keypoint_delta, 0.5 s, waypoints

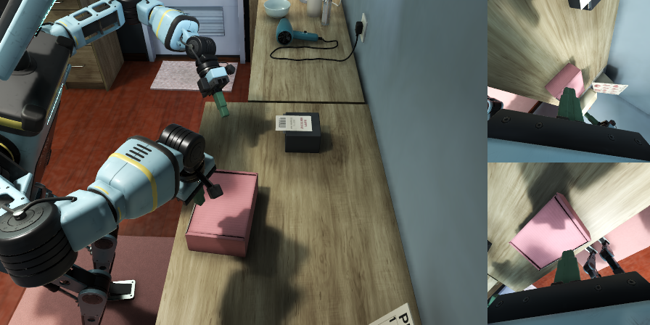R -128 736 628, 4 98 18, -56 17 -81, 0. L -81 748 972, 32 64 -70, 45 -76 -48, 0. Base. Camera 914, -2 70 71, 100 3 0

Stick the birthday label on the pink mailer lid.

R500499500502500504497502497 L518520472560428497564435485 B500500500
